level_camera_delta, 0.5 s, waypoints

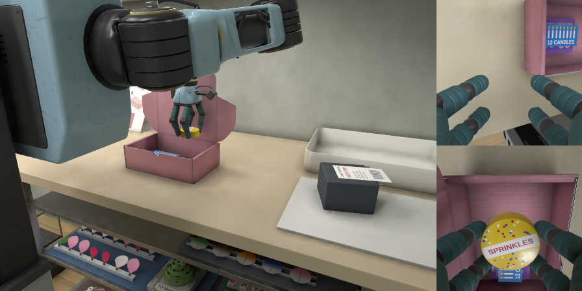R -86 245 845, 1 100 0, -45 1 -89, 44, tips 19 -29 131, 19 31 131, -19 26 131, -19 -23 131. L -374 199 910, 36 93 -4, 82 -34 -46, 39, tips 19 28 131, 19 -27 131, -19 -28 131, -19 28 131. Base. Camera 1223, 0 33 95, 100 -1 0

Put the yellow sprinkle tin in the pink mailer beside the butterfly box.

R500577500500500500485t500506499i500491498m500491498r500508498 L500500500500500500500t500500500i500500500m500500500r500500500 B500500500
